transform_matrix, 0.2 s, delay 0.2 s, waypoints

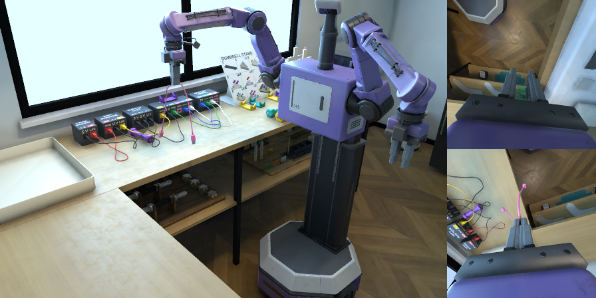R 552 -309 365, 0 0 -100, 13 99 0, 3. L 329 486 277, 0 0 -100, 0 100 0, 24. Base. Camera 1337 915 801, -57 -69 -45, -77 64 0
right matrix: -0.991 0.134 0.001 0.552 0.134 0.991 0.001 -0.309 -0.001 0.001 -1.000 0.365; gripper: 0.003
left matrix: -1.000 0.002 -0.003 0.329 0.002 1.000 -0.003 0.486 0.003 -0.003 -1.000 0.277; gripper: 0.024
base: 0.000 0.000 0.000

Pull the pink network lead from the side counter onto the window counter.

right matrix: -0.978 0.207 -0.001 0.547 0.207 0.978 0.001 -0.318 0.001 0.001 -1.000 0.362; gripper: 0.000
left matrix: -1.000 0.004 0.006 0.330 0.004 1.000 -0.007 0.486 -0.006 -0.007 -1.000 0.277
